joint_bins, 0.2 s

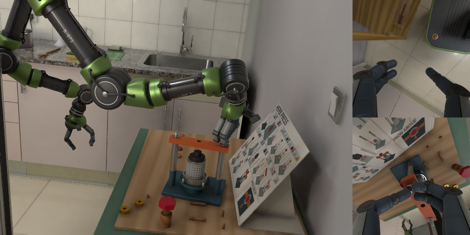R joints 25 32 78 39 -96 126, 622 -393 1027, -10 11 -99, -75 -66 1, 3, tips 0 -10 127, 12 9 130, -12 11 131. L joints 3 -29 100 0 -97 0, 232 228 742, 25 1 -97, -97 -5 -25, 59, tips 0 39 145, 12 -37 146, -12 -37 146. Torso joints 728. Base. Camera 155 -1387 1500, 28 89 -35, 96 -26 9

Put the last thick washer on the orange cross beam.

128 128 128 128 128 128 14 128 127 128 128 130 128 128 130 128 128 128 128 128 128 128 120 128 128 128 128 128 128 128 128 128 128 128 128 128
